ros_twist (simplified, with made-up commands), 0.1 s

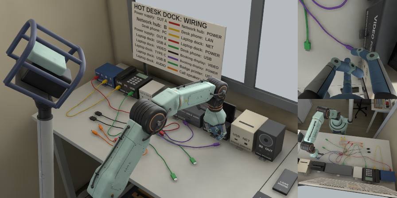R 598 -92 62, 2 -1 -100, 81 -58 2, 28, tips 0 29 102, 16 10 147, -16 10 147. Base. Camera -501 -759 1179, 59 56 -58, 65 -76 -7

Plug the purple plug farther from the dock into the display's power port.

twist: {linear: {x: -0.001, y: 0.009, z: -0.030}, angular: {x: 0.00, y: 0.00, z: 0.00}}
gripper: {position: 0.028}
thumb: {thumb_x: 0.000, thumb_y: 0.000, thumb_z: 0.000}
index: {index_x: 0.000, index_y: 0.000, index_z: 0.000}
middle: {middle_x: 0.000, middle_y: 0.000, middle_z: 0.000}
cmd_vel: {linear: {x: 0.000, y: 0.000}, angular: {z: 0.00}}
